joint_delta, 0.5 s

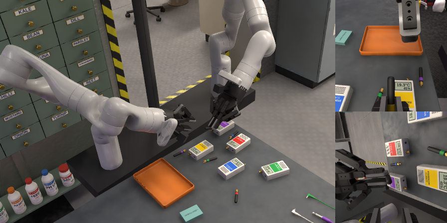R joints -68 40 -78 110 -19 57 176, 409 -196 163, 0 82 -57, -17 -56 -81, 25. L joints 15 26 -16 101 -57 44 104, 436 -94 124, -2 -76 -65, -100 4 -1, 8. Camera 1182 -837 971, -65 47 -60, 65 76 -10

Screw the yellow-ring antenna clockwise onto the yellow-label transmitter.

R491562424499595477497500 L446494404564384439585492
